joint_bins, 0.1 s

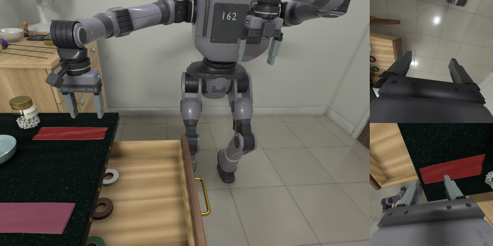R joints 80 50 -69 41 -103 94 -7, 535 -533 205, 0 1 -100, -5 -100 -1, 62. L joints 104 1 -86 73 -78 98 -106, 438 -30 336, 0 0 -100, 0 100 0, 94. Torso joints 288. Camera 1091 -330 535, -83 12 -55, 10 99 5

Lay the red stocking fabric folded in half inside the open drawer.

123 130 128 136 129 125 134 65 128 128 128 128 128 128 128 255 128
